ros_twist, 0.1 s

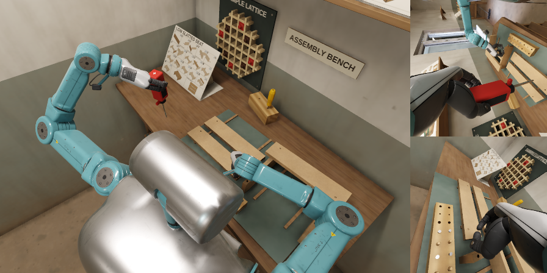R 420 53 144, 0 0 -100, 78 62 0, 0, tips 18 35 106, 19 57 107, 7 43 70. L 373 377 451, 78 5 -62, -7 100 0, 36, tips 16 -21 124, 23 -72 126, 7 -71 125. Base. Camera -44 -172 959, 50 40 -77, 63 -78 0

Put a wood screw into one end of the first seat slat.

right_twist: {linear: {x: -0.045, y: 0.100, z: -0.087}, angular: {x: -0.01, y: 0.01, z: -0.06}}
right_gripper: {position: 0.008}
right_thumb: {thumb_x: 0.000, thumb_y: 0.000, thumb_z: 0.000}
right_index: {index_x: 0.000, index_y: 0.000, index_z: 0.000}
right_middle: {middle_x: 0.000, middle_y: -0.001, middle_z: 0.010}
left_twist: {linear: {x: 0.000, y: 0.000, z: 0.000}, angular: {x: 0.00, y: 0.00, z: 0.00}}
left_gripper: {position: 0.020}
left_thumb: {thumb_x: 0.000, thumb_y: 0.000, thumb_z: 0.000}
left_index: {index_x: 0.000, index_y: 0.000, index_z: 0.000}
left_middle: {middle_x: 0.000, middle_y: 0.000, middle_z: 0.000}
cmd_vel: {linear: {x: 0.000, y: 0.000}, angular: {z: 0.00}}
